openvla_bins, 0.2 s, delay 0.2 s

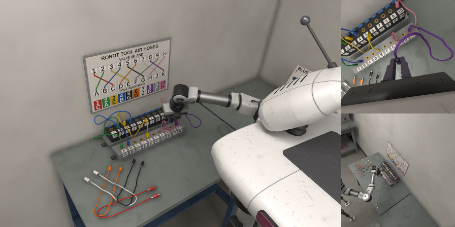R 7 26 1346, -16 49 86, 96 -13 25, 14. Base. Camera 1025, 6 -80 -60

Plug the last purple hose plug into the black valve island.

112 99 155 147 113 125 1 128 128 128
